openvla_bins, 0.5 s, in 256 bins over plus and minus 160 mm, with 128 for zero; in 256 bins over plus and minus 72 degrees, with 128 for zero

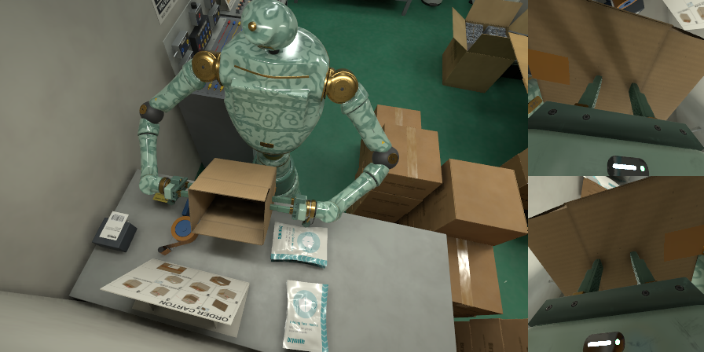R -249 61 1049, 98 16 -10, 16 -42 89, 50. L 38 102 1019, -98 -14 11, -16 42 -89, 49. Base. Camera 1148, -2 -49 -87

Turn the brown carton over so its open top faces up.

128 135 141 82 121 133 116 128 136 141 82 121 133 115 128 128 128
